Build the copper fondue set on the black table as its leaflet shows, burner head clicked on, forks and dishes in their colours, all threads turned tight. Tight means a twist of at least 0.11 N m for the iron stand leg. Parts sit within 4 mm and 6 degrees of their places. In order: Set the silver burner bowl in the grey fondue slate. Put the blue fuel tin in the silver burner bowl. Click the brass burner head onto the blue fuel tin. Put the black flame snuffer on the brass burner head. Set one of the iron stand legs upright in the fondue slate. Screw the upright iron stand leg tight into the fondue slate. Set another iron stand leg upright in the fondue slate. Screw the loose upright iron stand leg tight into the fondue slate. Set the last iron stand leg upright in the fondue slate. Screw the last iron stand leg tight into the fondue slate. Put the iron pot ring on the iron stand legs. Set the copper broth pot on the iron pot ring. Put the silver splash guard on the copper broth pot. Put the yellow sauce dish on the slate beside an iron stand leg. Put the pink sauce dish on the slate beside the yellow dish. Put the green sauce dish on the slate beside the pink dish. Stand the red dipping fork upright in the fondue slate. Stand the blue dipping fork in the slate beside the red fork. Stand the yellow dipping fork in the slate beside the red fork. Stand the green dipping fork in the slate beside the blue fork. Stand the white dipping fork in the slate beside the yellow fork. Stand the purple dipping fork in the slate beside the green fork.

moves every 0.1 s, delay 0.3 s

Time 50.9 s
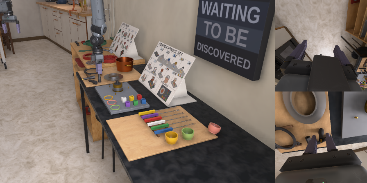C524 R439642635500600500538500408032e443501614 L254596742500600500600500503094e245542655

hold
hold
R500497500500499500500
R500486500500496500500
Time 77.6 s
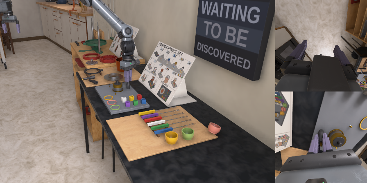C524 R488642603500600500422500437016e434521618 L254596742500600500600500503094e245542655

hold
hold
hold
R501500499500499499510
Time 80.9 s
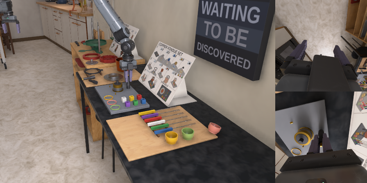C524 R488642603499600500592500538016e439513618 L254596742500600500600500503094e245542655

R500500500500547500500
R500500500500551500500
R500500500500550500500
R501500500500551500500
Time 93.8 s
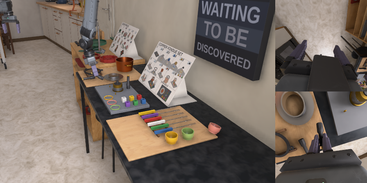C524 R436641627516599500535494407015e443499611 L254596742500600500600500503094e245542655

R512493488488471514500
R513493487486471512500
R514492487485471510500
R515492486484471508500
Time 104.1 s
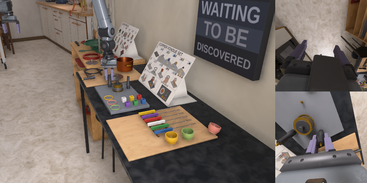C524 R459641607500600500403500475025e442497607 L254596742500600500600500503094e245542655

R500500500500445500500
R500500501500444500500
R500500500500445500500
R500500500500445500500
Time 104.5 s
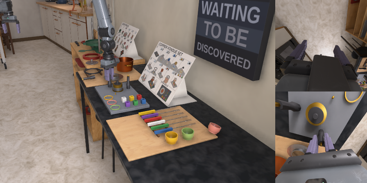C524 R459641607500600500455500411025e442497608 L254596742500600500600500503094e246542655

R500500500500445500500
R500500500500445500500
R500500500500445500500e503499506
R500500500500445500500
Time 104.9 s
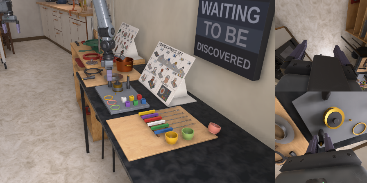C524 R459641607500600500537500407025e443497609 L254596742500600500600500503094e246542655

R501500500500445500500
R500500499500445500500
R500500500500445500500
R500500500500445500500
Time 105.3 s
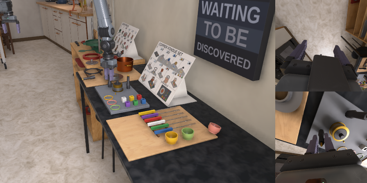C524 R459641607500600500594500466025e444497611 L254596742500600500600500503094e245542655

R500500500500445500500
R500500500500457500484
R500500500500480500500
hold
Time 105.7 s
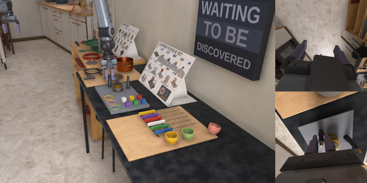C524 R459641607501600500588500548025e444497613 L254596742500600500600500503094e245542655

hold
R500500500500500500500
hold
R500500500500513500500
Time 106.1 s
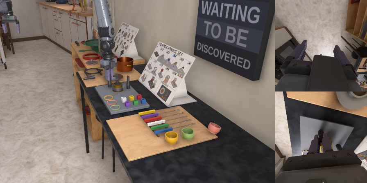C524 R459641607501600500571500570016e445497613 L254596742500600500600500503094e245542655

R500500500500535500500
R500500500500550500500
R500500500500554500500e499500498
R500500500500555500500
R500500500500555500500
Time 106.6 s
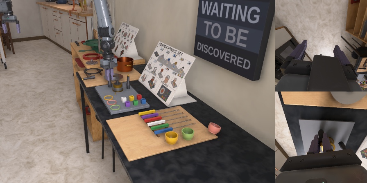C524 R459641607500600500591500542015e444497612 L254596742500600500600500503094e245542655

R500500500500555500500
R500500500500555500500
R499500500500554500500
R499500500500555500500
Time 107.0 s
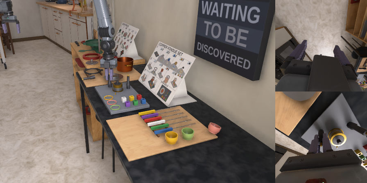C524 R459641607500600500592500460015e443497610 L254596742500600500600500503094e245542655

R499500500500555500500
R499500500500555500500
R500500500500555500500e500500500
R500500500500555500500
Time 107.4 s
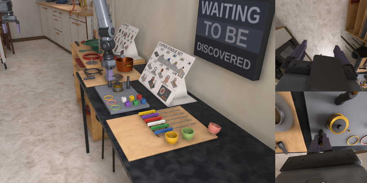C524 R459641607500600500531500405015e443497609 L254596742500600500600500503094e245542655

R500500500500555500500
R499500500500555500500
R499500500500555500500
R500500500500555500500
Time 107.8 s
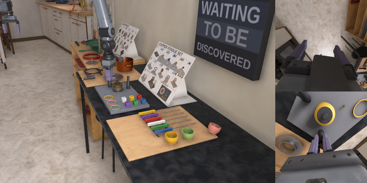C524 R459641607500600500450500413015e442497608 L254596742500600500600500503094e245542655

R500500500500554500500
R500500500500554500500
R500500500500555500500
R500500500500555500500
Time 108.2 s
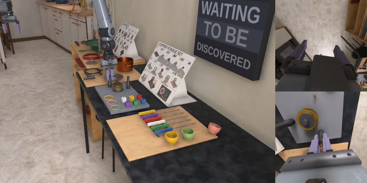C524 R459641607500600500402500480015e441497606 L254596742500600500600500503094e245542655

R500500500500555500500
R500500500500555500500e500500500
R500500500500555500500
R500500500500555500500
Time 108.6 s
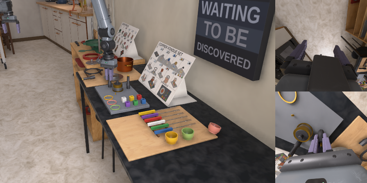C524 R459641607500600500419500559015e440498604 L254596742500600500600500503094e245542655

R500500500500555500500
R500500500500555500500
R500500500500542500500
R500500500500520500500
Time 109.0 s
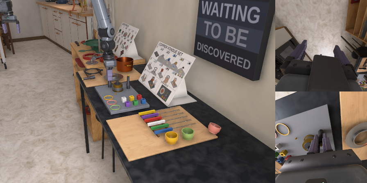C524 R459641607500600500491500600015e440498604 L254596742500600500600500503094e245542655

hold
hold
hold
hold
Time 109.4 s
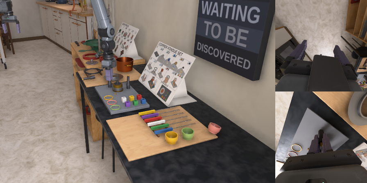C524 R459641607500600500539500592015e439498603 L254596742500600500600500503094e245542655

R500500500500500500510
R500500500500500500509
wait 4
R500500500500487500500
R500500500500465500500
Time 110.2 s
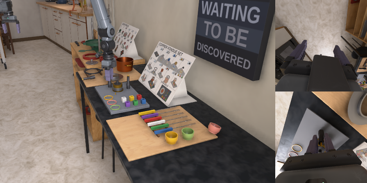C524 R459641607500600500539500592024e439498603 L254596742500600500600500503094e245542655

R500500500500451500500
R500500500500446500500
R500500500500445500500
R500500500500445500500
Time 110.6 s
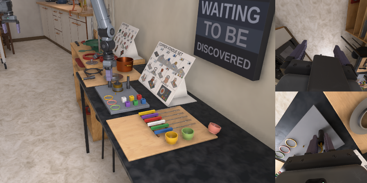C524 R459641607500600500495500600024e440498604 L254596742500600500600500503094e245542655

R500500500499446500500
R501500500499446500500e504499507
R500500500500445500500
R500500500500445500500
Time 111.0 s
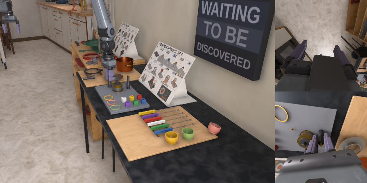C524 R459641607500600500422500563024e440498605 L254596742500600500600500503094e245542655

R499500499500446500500
R500500500500446500500
R500500500500446500500
R500500500500445500500
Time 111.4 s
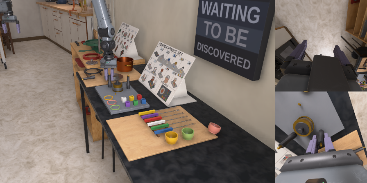C524 R459641607500600500401500484024e442497607 L254596742500600500600500503094e245542655

R500500500500445500500
R500500500500446500500
R500500500500446500500
R500500501500445500500
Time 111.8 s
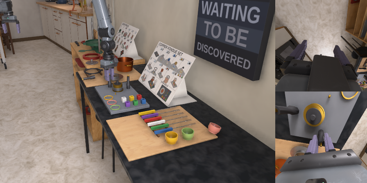C524 R459641607500600500446500416024e442497608 L254596742500600500600500503094e245542655

R500500500500445500500e503500506
R500500500500446500500
R500500501500446500500
R499500500500445500500
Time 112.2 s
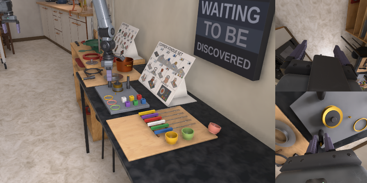C524 R459641607500600500526500404024e443497609 L254596742500600500600500503094e245542655

R500500499500445500500
R500500499500446500500
R500500501500446500500
R500500501500445500500
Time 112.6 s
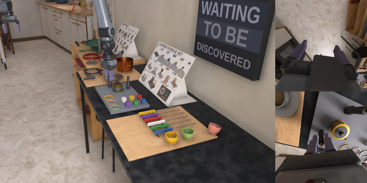C524 R459641607500600500589500455024e444497611 L254596742500600500600500503094e245542655

R500500500500445500500e502499506
R500500499500446500500
R500500501500451500500
R500500500500461500500
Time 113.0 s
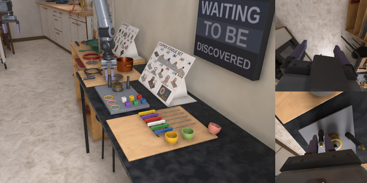C524 R459641607500600500593500536024e444497613 L254596742500600500600500503094e245542655

R500500500500468500500
R500500500500471500484e503501510
R500500500500482500500
R501500501500494500500
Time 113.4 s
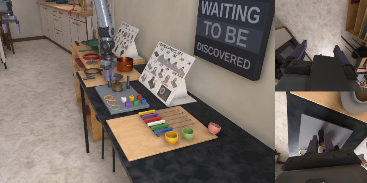C524 R459641607500600500553500585024e445497614 L254596742500600500600500503094e245542655

hold
hold
hold
R500500500500502500500
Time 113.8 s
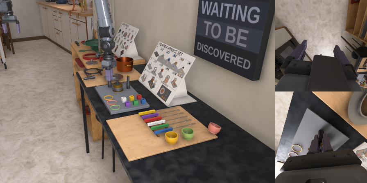C524 R459641607500600500539500592016e446497617 L254596742500600500600500503094e245542655

R500500500500520500500
R500500500500541500500
R500500500500551500500
R500500500500554500500
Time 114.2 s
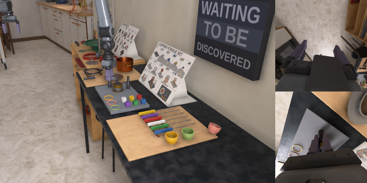C524 R459641607500600500550500586015e445497616 L254596742500600500600500503094e246542655

R500500500500555500500
R500500500500555500500
R500500500500555500500
R500500500500554500500
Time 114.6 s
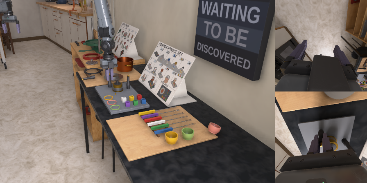C524 R459641607500600500597500523015e444497613 L254596742500600500600500503094e246542655

R500500500500555500500
R500500500500555500500
R500500500500555500500
R500500500500555500500
